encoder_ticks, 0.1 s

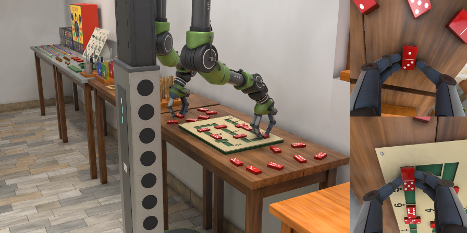R joints -24 -12 83 -20 -34 -150, 402 -103 832, 0 0 -100, -99 -11 0, 23, tips 0 -21 145, 12 20 146, -12 19 146. L joints 42 -14 82 -18 -104 -26, 199 373 818, 0 0 -100, -97 -25 0, 32, tips 0 25 146, 12 -25 147, -12 -24 147. Torso joints 834. Base. Camera -584 -1649 1452, 34 90 -29, 93 -36 -2
1779,1915,2992,1822,1662,344,23,0,-21,145,12,20,146,-12,19,146,2526,1891,2983,1843,863,1750,32,0,25,146,12,-25,147,-12,-24,147,834,0,0,2048

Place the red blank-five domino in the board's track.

1779,1914,2995,1822,1660,343,24,0,-22,145,12,21,146,-12,20,146,2526,1891,2983,1843,862,1750,23,0,20,146,12,-18,147,-12,-18,147,834,0,0,2048
